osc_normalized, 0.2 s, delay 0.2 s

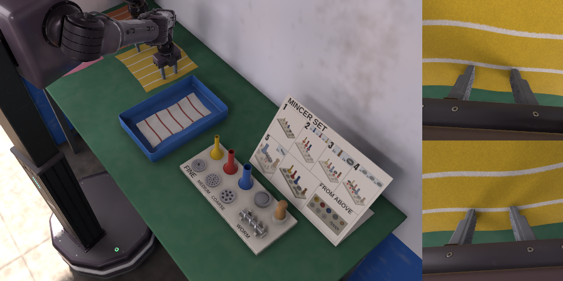R 521 -26 16, 0 0 -100, 97 -26 0, 48. L 576 184 16, 0 1 -100, -97 25 0, 51. Base. Camera -347 -1009 1267, 45 39 -80, 64 -77 -1

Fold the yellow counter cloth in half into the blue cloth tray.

[0.001, 0.002, -0.012, 0.000, 0.000, 0.000, 0.12, 0.004, -0.003, -0.015, 0.000, 0.000, 0.000, 0.07, 0.000, 0.000, 0.000]
